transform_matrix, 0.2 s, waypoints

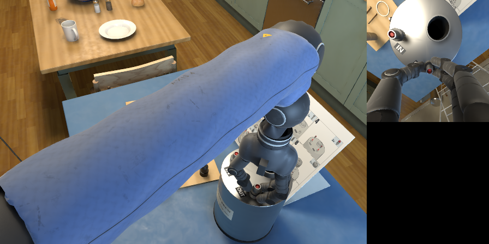R 883 -343 244, 0 0 -100, 80 -60 0, 13, tips 0 -18 176, 15 16 178, -15 20 178. Base. Camera 651 -658 845, 13 67 -73, 98 -19 0
matrix: 0.600 0.800 -0.001 0.883 0.800 -0.600 0.001 -0.343 0.000 -0.002 -1.000 0.244; gripper: 0.013; thumb: 0.000 -0.018 0.176; index: 0.015 0.016 0.178; middle: -0.015 0.020 0.178
base: 0.000 0.000 0.000

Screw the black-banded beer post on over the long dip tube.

matrix: 0.597 0.802 -0.002 0.882 0.803 -0.597 0.002 -0.343 0.000 -0.003 -1.000 0.244; gripper: 0.000; thumb: 0.000 -0.013 0.174; index: 0.015 0.013 0.176; middle: -0.015 0.013 0.176
